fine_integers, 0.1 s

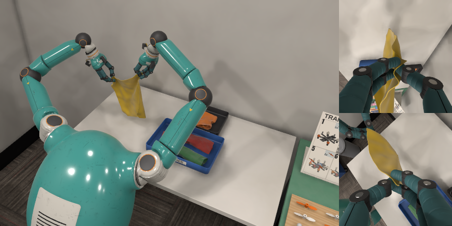R 493 30 331, 10 41 -91, 79 -58 -18, 0, tips 0 -3 144, 12 1 147, -12 -1 146. L 504 202 245, 19 -47 -86, 98 5 19, 0, tips 0 7 146, 12 0 145, -12 -5 148. Base. Camera -632 -590 1163, 71 29 -64, 42 -91 5
49338,2955,33054,-25043,-12067,-3841,0,0,-341,14434,1151,58,14669,-1152,-90,14578,50399,20192,24542,18662,18629,-2850,0,0,735,14606,1152,-10,14501,-1151,-468,14764,0,0,0

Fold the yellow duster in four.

48755,2723,32243,-24574,-13752,-4626,0,0,2028,12879,1152,-2016,13429,-1151,-1906,13510,49430,20830,25354,18970,18991,-1850,32,0,-2061,12855,1151,1641,13492,-1151,1859,13472,-4,5,0
